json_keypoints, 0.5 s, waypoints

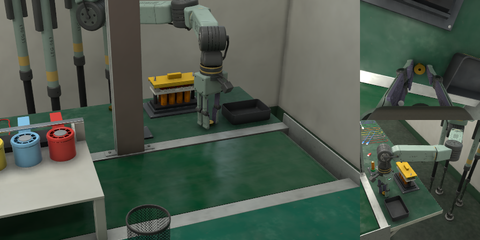R 857 -50 21, 0 0 -100, 15 99 0, 31. Camera 1673 -971 633, -64 63 -45, 70 72 1
{"arm": {"points": [856.8, -50.6, 141.2, 853.2, -75.6, 21.2, 861.0, -24.9, 21.3]}}

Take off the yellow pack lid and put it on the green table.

{"arm": {"points": [834.3, -48.7, 217.2, 820.2, -69.6, 97.1, 849.4, -27.5, 97.3]}}
